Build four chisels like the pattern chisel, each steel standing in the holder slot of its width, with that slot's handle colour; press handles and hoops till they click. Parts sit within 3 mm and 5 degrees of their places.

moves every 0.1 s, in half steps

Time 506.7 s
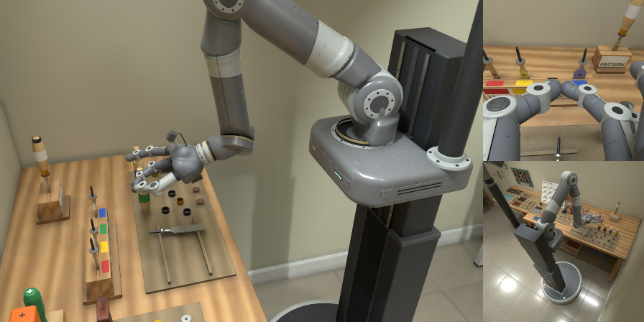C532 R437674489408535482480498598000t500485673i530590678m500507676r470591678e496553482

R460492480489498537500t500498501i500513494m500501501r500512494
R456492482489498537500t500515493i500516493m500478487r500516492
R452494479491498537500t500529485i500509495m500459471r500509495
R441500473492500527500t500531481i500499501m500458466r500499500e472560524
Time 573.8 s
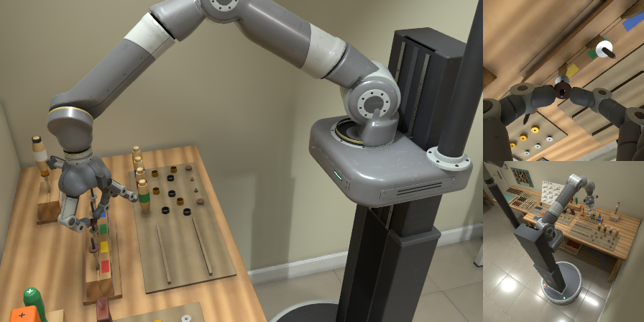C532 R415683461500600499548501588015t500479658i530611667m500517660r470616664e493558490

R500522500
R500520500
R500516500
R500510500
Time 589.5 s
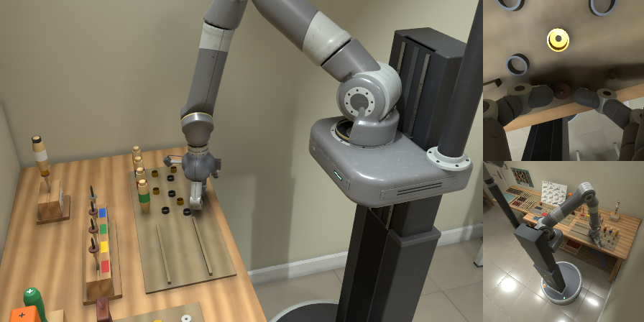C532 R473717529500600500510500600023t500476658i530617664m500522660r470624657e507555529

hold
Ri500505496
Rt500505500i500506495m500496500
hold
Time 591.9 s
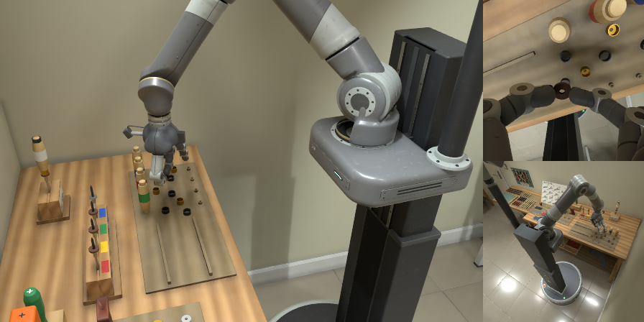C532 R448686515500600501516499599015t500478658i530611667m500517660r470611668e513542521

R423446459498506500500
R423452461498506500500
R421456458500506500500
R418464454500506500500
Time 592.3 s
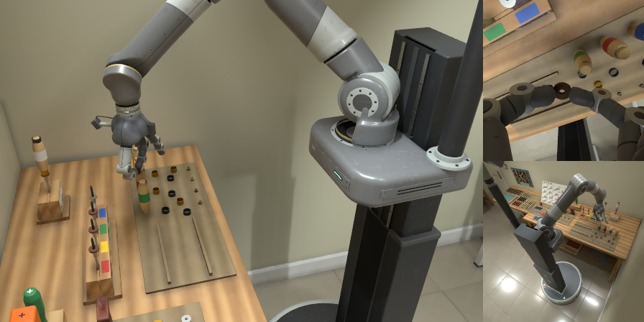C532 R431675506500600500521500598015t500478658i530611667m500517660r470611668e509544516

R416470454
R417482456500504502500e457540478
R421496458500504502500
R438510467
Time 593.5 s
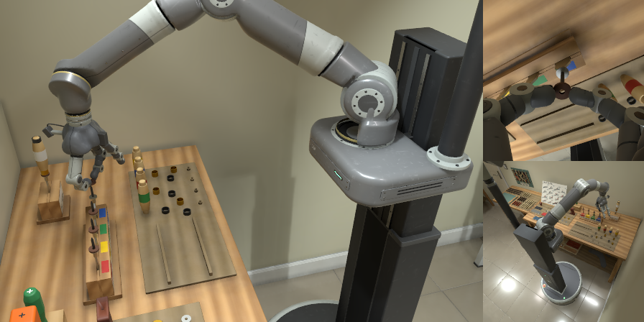C532 R405677494500600500524500597015t500478658i530611667m500517660r470611668e493562507

R494514501500500502500
R500510500
R502512500
R500518502
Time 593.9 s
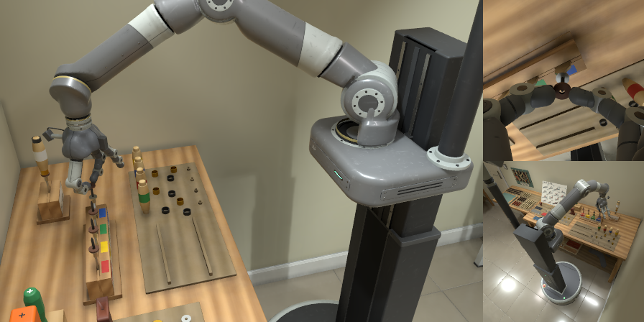C532 R405679495499600500523501597015t500478658i530611667m500517660r470611668e492563507

R500522500
R500524500
R500524500
R500520500
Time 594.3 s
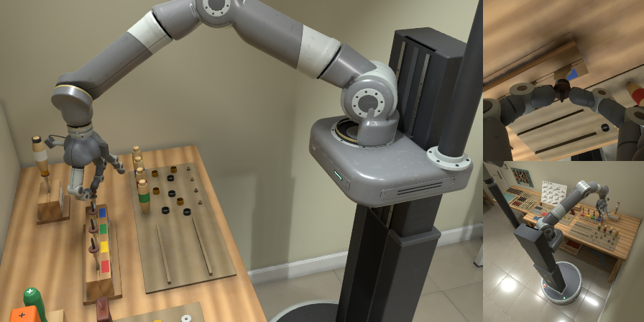C532 R405685495499600500524501597015t500478658i530611667m500517660r470611668e491566507

R500516500
R500510500
R500506500
hold
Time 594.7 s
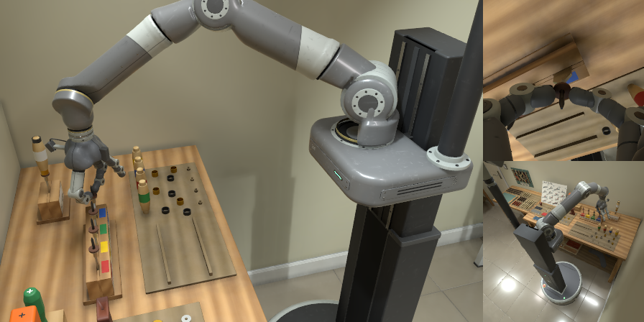C532 R405687495499600500524501597015t500478658i530611667m500517660r470611668e490568507

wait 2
Rt500501500m500498499
Rt500500501m500499500
Rt500498500m500502500
Rt500497500m500503500
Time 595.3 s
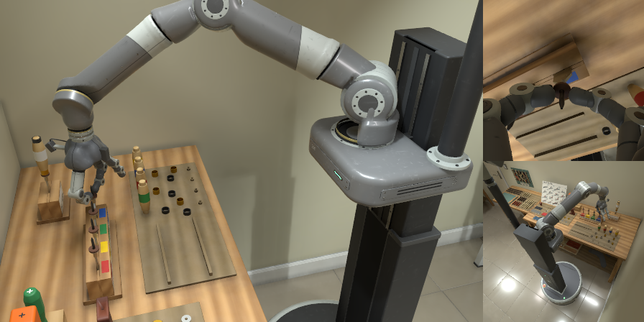C532 R405687495499600500524501597015t500478659i530611667m500516660r470611668e490567507

Rt500496499i500503498m500506500r500503498
Rt500498499i500508494r500508494
Ri500510493r500510492
R500496500t500499500i500509494m500503500r500509493
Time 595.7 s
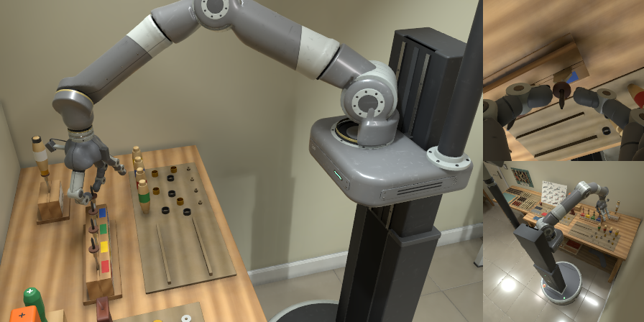C532 R405687495499600500524501597023t500475658i530616664m500522660r470616664e490567507

R500480500i500506495r500506495
R504462503500498500500r500504497e513480508
R520448513i500503497r500502498
R543450526
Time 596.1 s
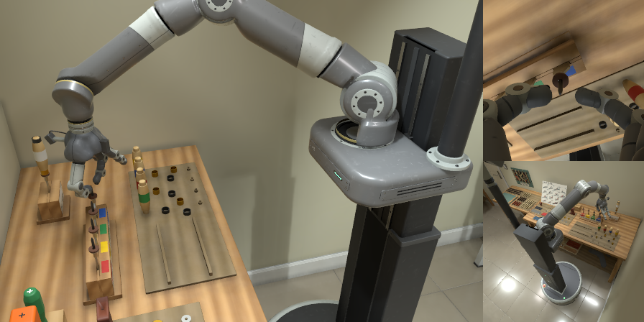C532 R407680496499600500523500597026t500474658i530620661m500524660r470625657e493562509

R563470539500498498500
R576496549500496498500r500504496
R580514552i500504496r500505496
R581522552500496498500e541468540
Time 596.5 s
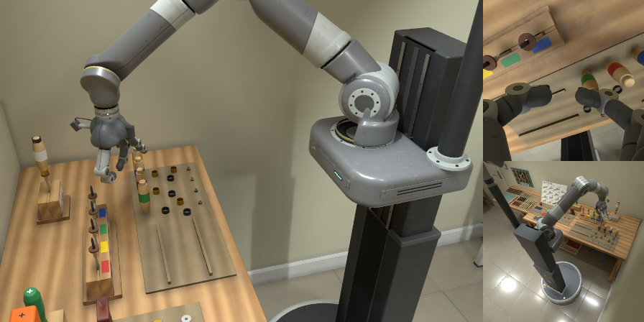C532 R422678506499600500521500598026t500474658i530622659m500524660r470622659e503551515

R580528550500496498500r500503497
R578534549i500503498
R576540547500496498500
R572544547
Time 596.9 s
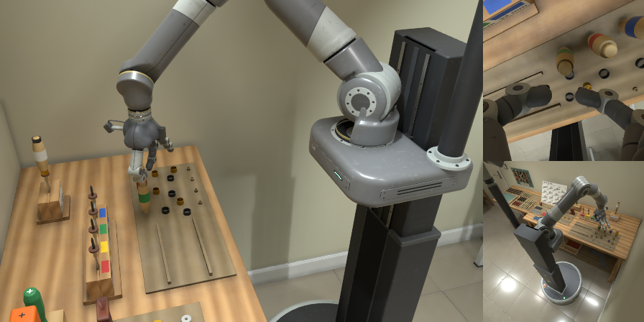C532 R440685517499600500518500598026t500474658i530624658m500524660r470625657e510546522

R568550546500496500500
R565558544e510510532
R557566536500498498500e498522528
R546570529e487530520
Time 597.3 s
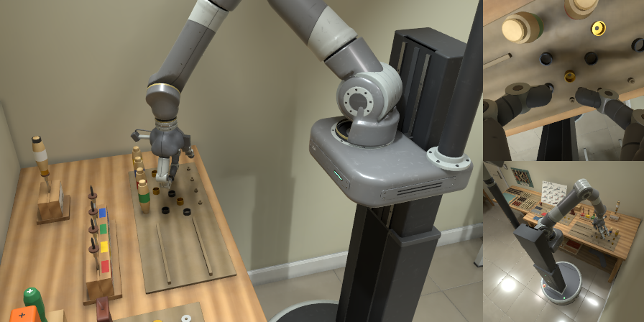C532 R454698526500600500515500599026t500474658i530625657m500524660r470625657e512548529

R528562516e480530513
R513546508502500500500e481526507
R504524503e488514500
R502508500
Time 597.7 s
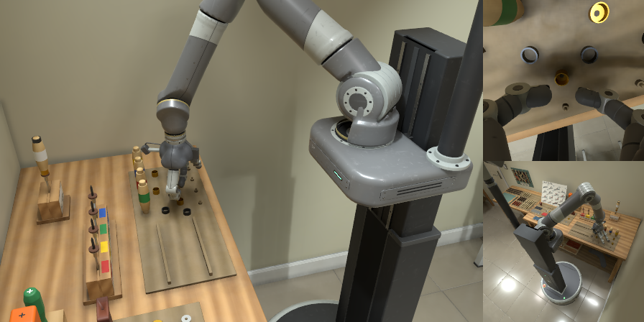C532 R458708529500600500515500599026t500474658i530625657m500524660r470625657e508554531

hold
hold
R498512500
R498526498
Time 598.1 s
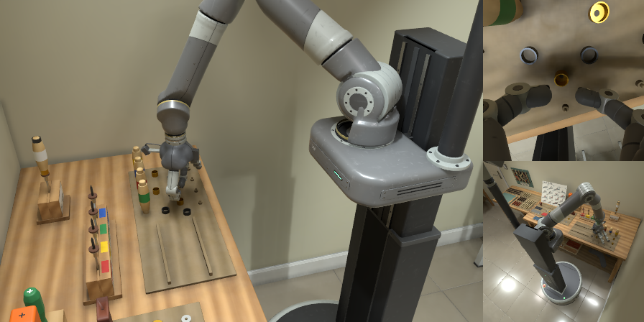C532 R458709529500600501515499599026t500474658i530625657m500524660r470625657e508555531

R500534498
R500536500
R500532500
R500524500
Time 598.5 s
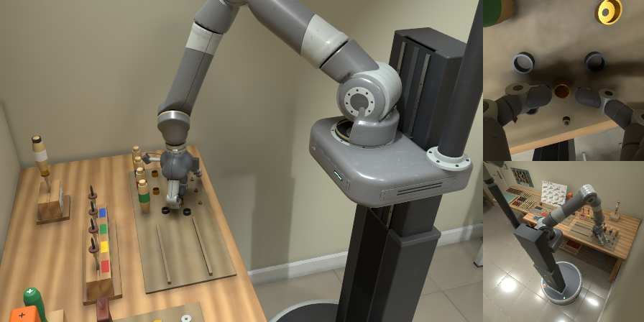C532 R458717528500600500515500599026t500474658i530625657m500524660r470625657e504560531

R500514500
R500508500
hold
hold
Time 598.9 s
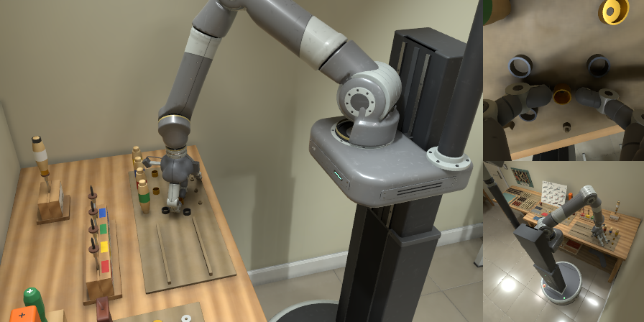C532 R458719528500600501515499599026t500474658i530625657m500524660r470625657e502562530

hold
Rt500504500m500496500
Rt500505500m500495500
Rm500495500
Rt500503500m500495500
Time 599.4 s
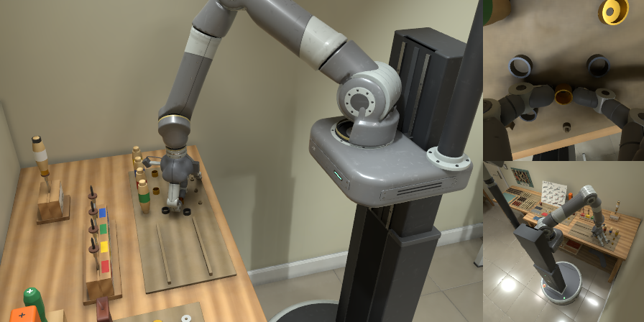C532 R458719528500600501515499599019t500478658i530625657m500520660r470625657e502562530

Rt500499499m500499499
Rt500500499i500496504m500496498r500495504
Ri500493506m500497498r500493506
R502496500t500502499i500493506m500496498r500493506
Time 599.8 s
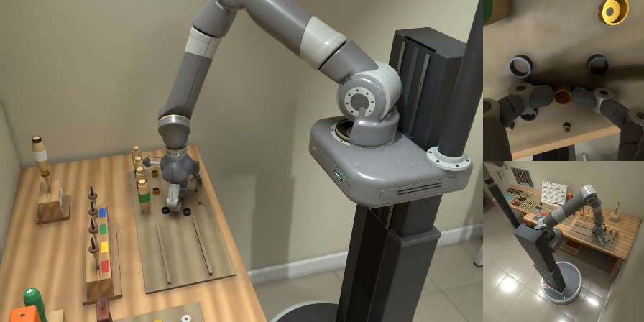C532 R458719528500600501515499599018t500477658i530622660m500519660r470621660e502562530

R502488500i500493506m500497499r500492506
R500470500i500492506r500492506
R499454496i500495504r500492506
R492434483t500503499i500498501m500497499r500492505
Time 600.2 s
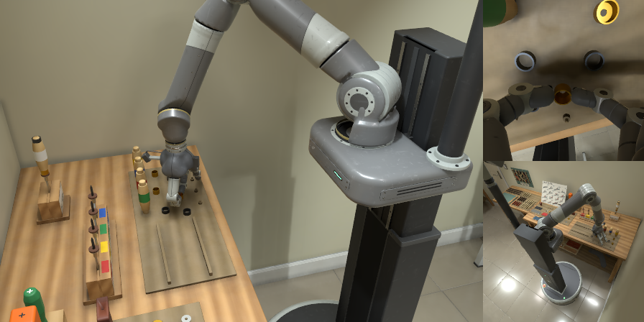C532 R458713528499600501515499599017t500477657i530613667m500518660r470612667e505557530

R487420466500504500500i500499501r500495503e531448482
R479420447500508500500
R473428434500510498500i500498501r500498501
R469436423498510498500i500501499m500496498
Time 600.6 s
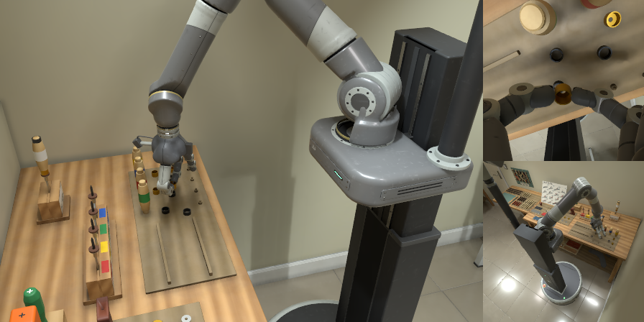C532 R454696518499600501520499598017t500478657i530612668m500519660r470606670e510546522

R467440421498510500500
R467446421500512500500i500498501
R466450414500512500500e498484455
R464454412500512500500
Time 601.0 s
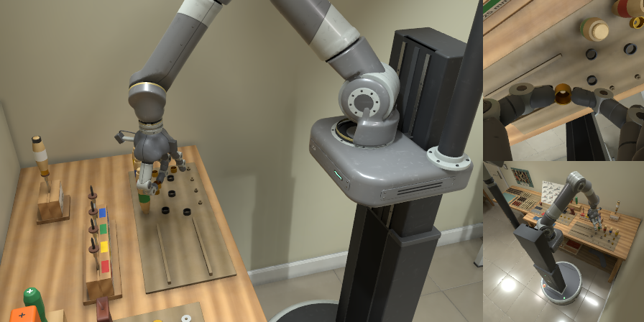C532 R446684499499600501529499596017t500478657i530610668m500519660r470605671e511541512

R464458414500512500500i500496502
R464462412498512500500
R465466408498512500500
R463470408500512500500
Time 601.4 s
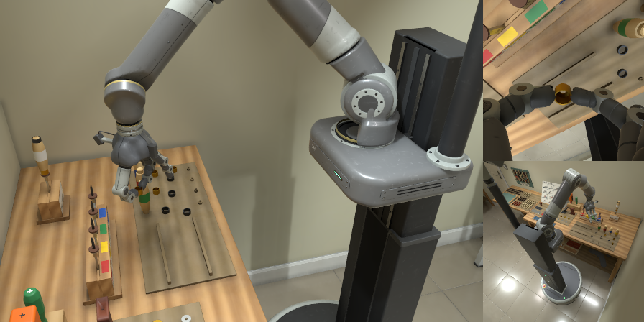C532 R438675479500600501538500592017t500478657i530606670m500519660r470605671e509540501

R461476408500512500500e478514456
R461482408500510500500e475522460
R463490408500510500500
R463500408498508500500
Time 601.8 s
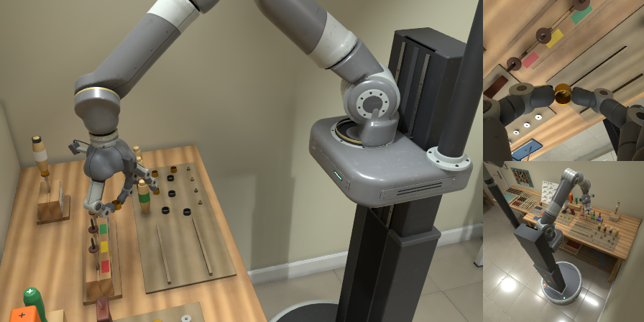C532 R430671459500600501546499589017t500478657i530606670m500519660r470605671e503544490

R464512412
R471520431500502502500
R482522455
R491514479
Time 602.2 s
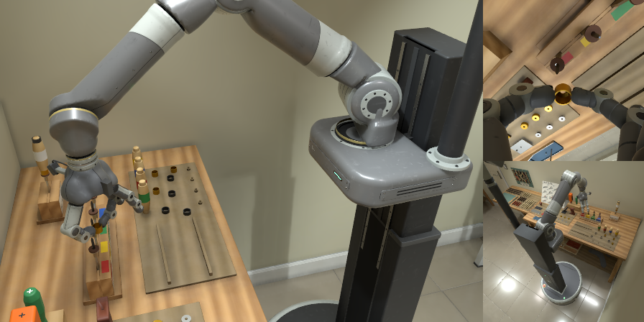C532 R424674443500600501548499588017t500478657i530606670m500519660r470605671e497552481

R497504495
hold
hold
R487508506498500500500
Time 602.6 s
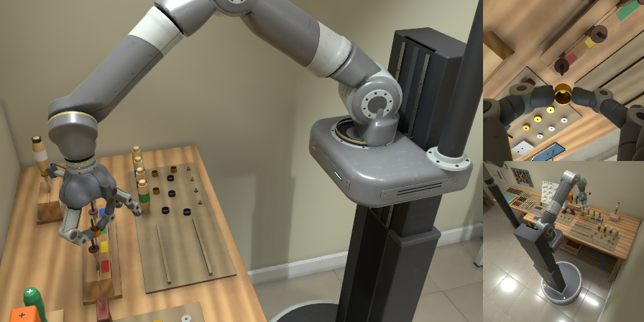C532 R423675443500600501548500588017t500478657i530606670m500519660r470605671e497552481

R474518510
R480518509
R493512503
R502510500
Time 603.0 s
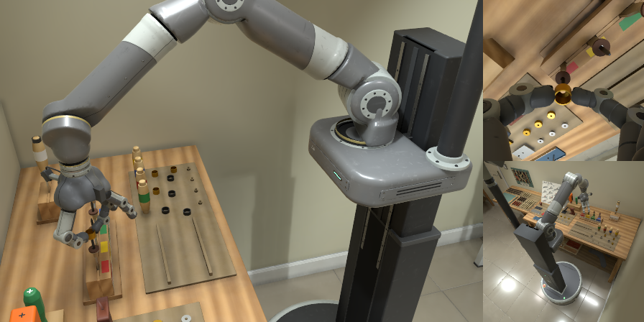C532 R419678444500600500548500588017t500478657i530606670m500519660r470605671e494556481

R502512500
R498518500
R498520498
R499520496
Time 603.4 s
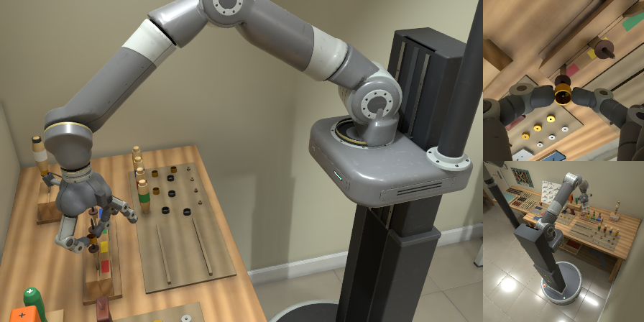C532 R419682444500600500548500588017t500478657i530606670m500519660r470605671e493558481

R499520496e490516503
R499518496
R498512498
R500508498
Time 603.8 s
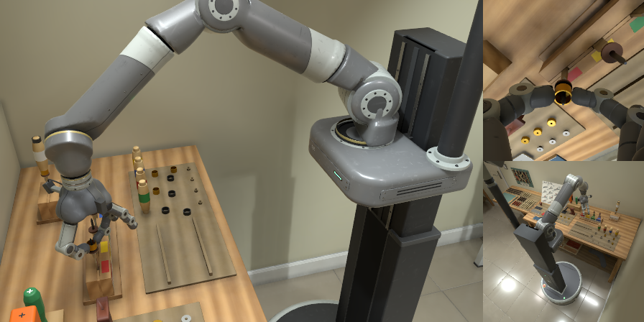C532 R419686443500600500548500588017t500478657i530606670m500519660r470605671e492561481

R500506498
hold
hold
hold
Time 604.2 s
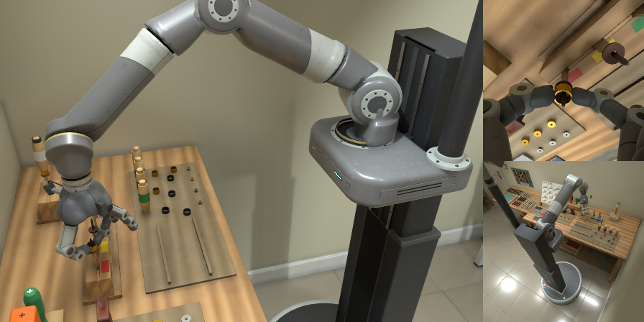C532 R419687443500600500548500588017t500478657i530606670m500519660r470605671e491561480

hold
R500500500500498500500t500501500i500499501m500497499
Ri500499500m500499500
Rt500499500i500500499m500501500
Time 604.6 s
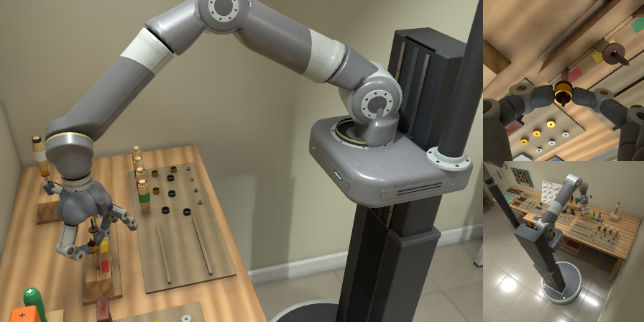C532 R419687443500600500547500588017t500478658i530605671m500519660r470605671e491561481

Rt500498500i500501500m500502500
Rt500496500i500501500m500503500
Rm500503500
hold
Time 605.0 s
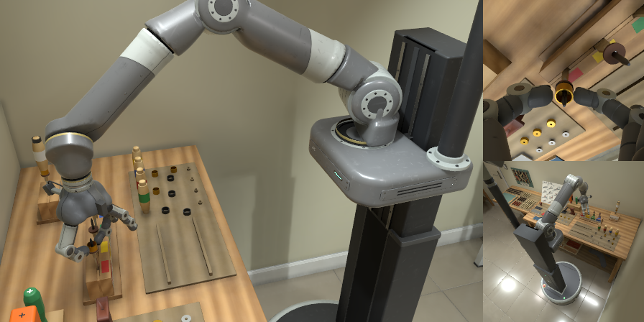C532 R419687443500600500547500588023t500475658i530606670m500522660r470605671e491561481

Ri500508495m500502500r500509495
Ri500513491r500513491
R500500500i500514490r500514490
R500496500i500510492r500510492
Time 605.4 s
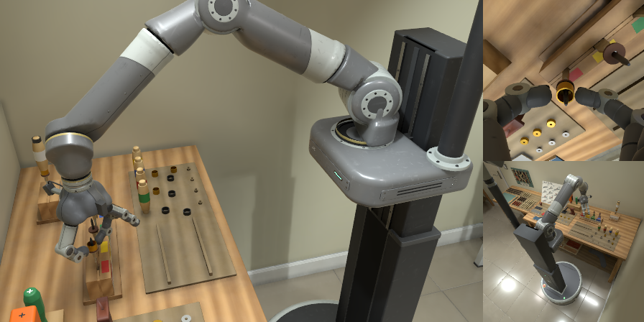C532 R419687443500600500547500588026t500474658i530618663m500524660r470617663e491561481

R500478500i500506495r500507494
R500454500i500504497
R502428500r500503497
R502410502r500504496
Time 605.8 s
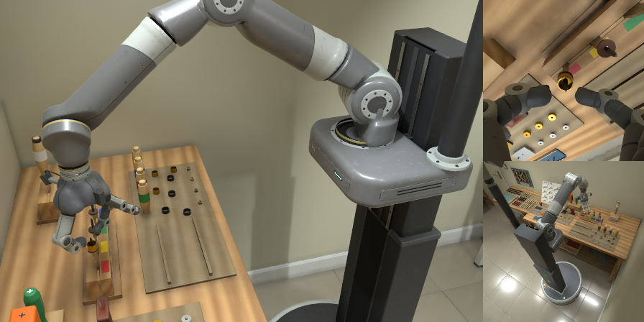C532 R419677443500600500547500588027t500474658i530624657m500524660r470621660e495556481

R503400508500498500500e531454512
R504398517500496500500i500502498e534454517
R504402529502494502500i500502498r500503497e538452518
R505406539503494505500e540452520
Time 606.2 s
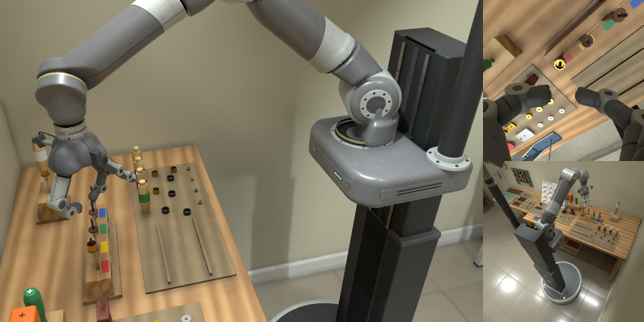C532 R420655447498600500545501589027t500474658i530623659m500524660r470621660e503545484

R505412549501492504500
R508418560501492504500i500503497r500503497
R508428572504492503500
R509434580503492505500
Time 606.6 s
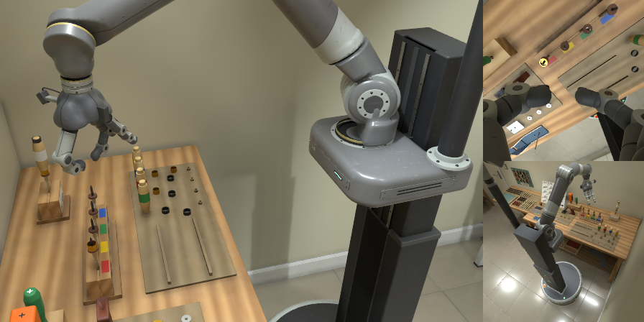C532 R421637460494600502540501592027t500474658i530623659m500524660r470620661e513535490

R510446586503492505500r500503497
R511454592503492505500
R511466596503490505500r500503497
R508474598503490505500r500503497e535480535
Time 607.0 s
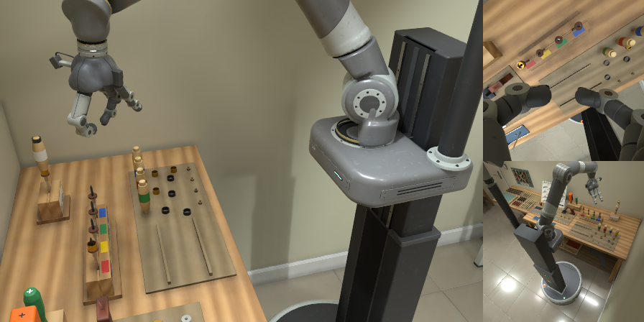C532 R423626480490599503533500594027t500474658i530622659m500524660r470618663e523528496

R510484600503492507500r500503497e533484537
R512492603503492507500r500503497
R512502601503490507500
R510510600503490507500r500505496
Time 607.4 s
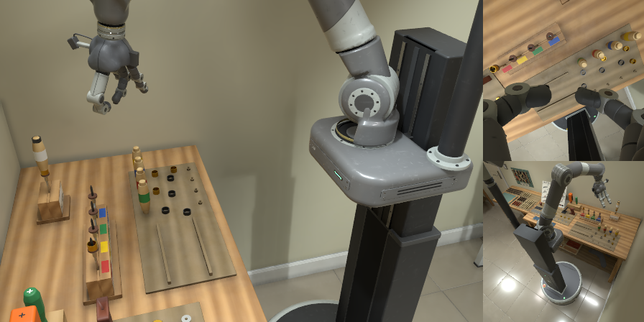C532 R425625502484599504526500597027t500474658i530622659m500524660r470616665e530525504

R510520600503492507500r500506495
R510528600503492507500r500506495
R511536596503490505500r500505496
R509544592503490507500r500505496e504510543
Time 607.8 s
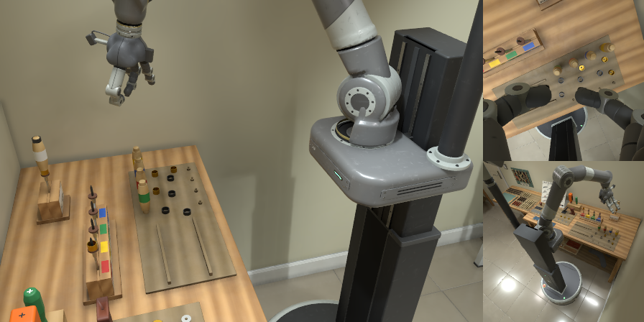C532 R427630524480598505519499598027t500474658i530622659m500524660r470620661e532525511

R510554588503492507500r500504496e502514545
R510560584503492507500e498518544
R509566576503492507500r500503497
R508572570503492507500r500505496
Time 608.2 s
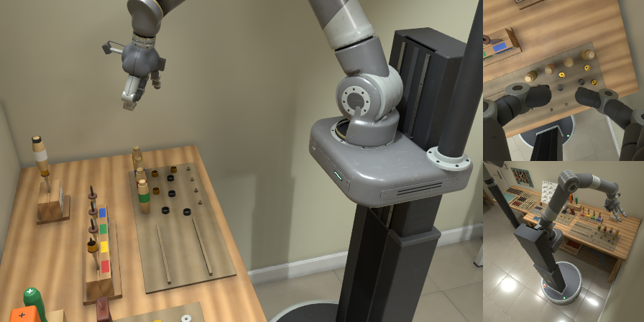C532 R429644543475597505512498599027t500474658i530622659m500524660r470621660e531529521

R507578566503492507500
R506584559503492507500r500503497
R507588551503492507500
R506592545503492507500e483542550
